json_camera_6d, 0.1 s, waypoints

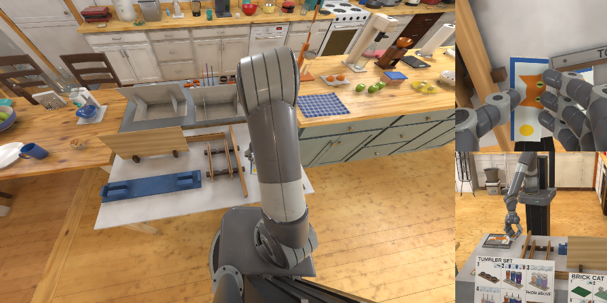R 168 46 892, 0 57 82, 99 9 -6, 23, tips 0 -25 176, 30 21 178, 0 21 178, -30 21 178. Base. Camera 900, 0 -56 -83
{"arm": {"position": [0.168, 0.046, 0.892], "rotation": [0.104, -0.820, 0.563, 0.995, 0.089, -0.055], "gripper": 0.023, "thumb": [0.000, -0.025, 0.176], "index": [0.030, 0.021, 0.178], "middle": [0.000, 0.021, 0.178], "ring": [-0.030, 0.021, 0.178]}, "base": [0.000, 0.000, 0.000]}

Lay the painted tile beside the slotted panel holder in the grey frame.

{"arm": {"position": [0.248, 0.045, 0.893], "rotation": [0.574, -0.675, 0.464, 0.819, 0.476, -0.321], "gripper": 0.008, "thumb": [0.000, -0.013, 0.172], "index": [0.030, 0.015, 0.176], "middle": [0.000, 0.014, 0.176], "ring": [-0.030, 0.014, 0.176]}, "base": [0.000, 0.000, 0.000]}
